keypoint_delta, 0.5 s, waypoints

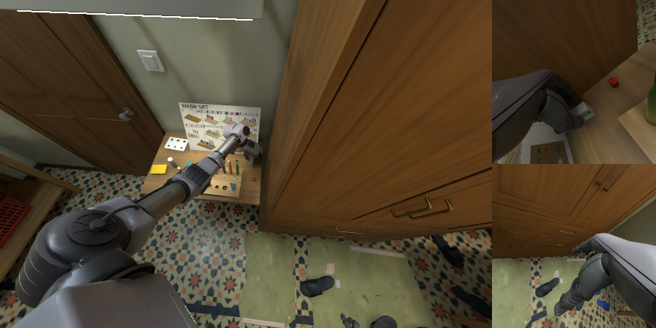R 310 772 -224, 0 100 0, 71 0 70, 96, tips 15 -12 123, 26 105 124, 5 106 125, -16 106 122, -40 102 103. L 36 801 493, 0 100 0, -98 0 18, 29, tips 15 -25 124, 22 -69 125, 5 -69 125, -11 -40 66, -27 -37 59. Base. Head 45 60. Camera 856, 0 87 50, 100 0 0

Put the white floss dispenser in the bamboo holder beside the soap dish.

R500500500t500500500i500500500r500500500 L500509500517499497484499503t500491500i500508500m500510500r500500500l500500500
